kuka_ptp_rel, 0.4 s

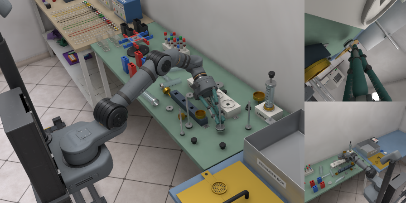R joints -7 -8 65 63 -90 112 -82, 634 -114 66, -16 -88 -45, 98 -18 0, 14. Torso joints 645. Base. Camera -36 -1043 1069, 30 74 -60, 88 -46 -13

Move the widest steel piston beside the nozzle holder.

PTP_REL {A1 0.01, A2 -0.17, A3 2.69, A4 -1.05, A5 0.78, A6 -1.38, A7 2.35}
GRIP(0.0)
